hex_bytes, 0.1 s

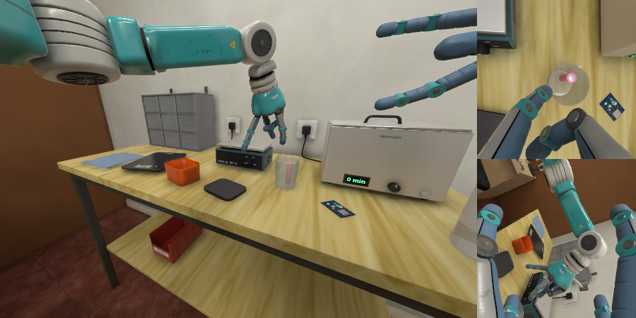R 180 -71 197, -93 7 36, 30 -40 86, 126, tips 0 -73 123, 72 0 123, 0 72 123, -72 0 123. L 102 74 438, 33 90 30, 86 -41 29, 60, tips 0 -23 85, 15 0 129, 0 -96 108, -28 0 130. Camera 232, 0 31 95, 100 0 0

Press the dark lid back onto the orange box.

80080080080080080000080080080080080080080080080080080080081D7407A285482C97E8708008008008008008008008008007F3800800
